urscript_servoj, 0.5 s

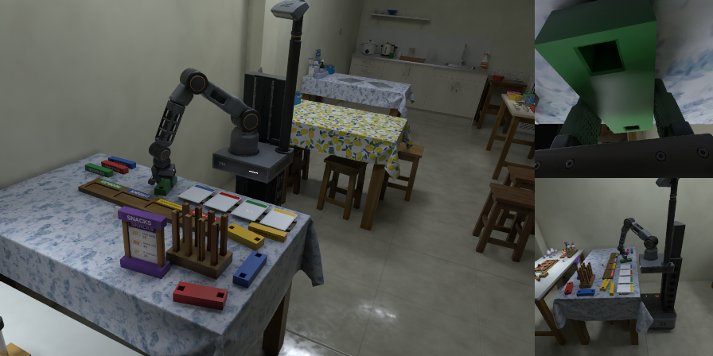R joints 35 48 110 -25 35 -31, 344 -251 29, -30 -9 -95, 32 -95 -1, 55. Torso joints 553. Base. Camera 1620 806 839, -83 -36 -42, -43 90 8
servoj([0.6043, 0.8426, 1.9282, -0.4320, 0.6193, -0.5465])
rq_move(107)
set_torso([0.553])
set_base([0.000, 0.000, 0.0000])

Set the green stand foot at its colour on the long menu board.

servoj([0.6169, 0.6842, 1.9422, -0.4390, 0.7103, -0.7772])
rq_move(134)
set_base([0.000, 0.000, -0.0001])
